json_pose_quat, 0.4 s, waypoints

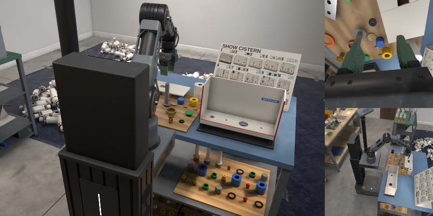R 564 71 167, -1 -1 -100, 99 -17 -1, 61. Base. Camera -730 -365 701, 83 29 -48, 35 -94 3
{"arm": {"position": [0.564, 0.071, 0.167], "rotation": [0.001, 0.765, 0.644, -0.006], "gripper": 0.061}, "base": [0.000, 0.000, 0.000]}

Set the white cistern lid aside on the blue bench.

{"arm": {"position": [0.596, 0.108, 0.094], "rotation": [0.002, 0.725, 0.688, 0.000], "gripper": 0.060}}
